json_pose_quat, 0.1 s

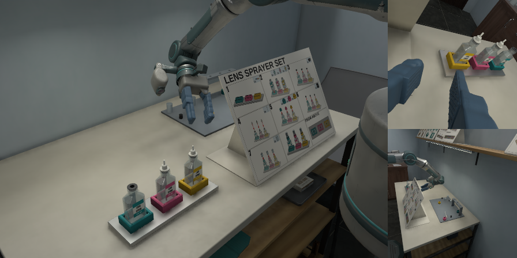R 569 134 126, -69 52 -50, 46 85 24, 39. Base. Camera 3 714 532, 61 -63 -48, -72 -70 -1
{"arm": {"position": [0.569, 0.134, 0.126], "rotation": [0.445, -0.154, -0.853, -0.224], "gripper": 0.039}, "base": [0.000, 0.000, 0.000]}

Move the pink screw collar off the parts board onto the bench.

{"arm": {"position": [0.590, 0.070, 0.120], "rotation": [0.371, -0.116, -0.898, -0.207]}}
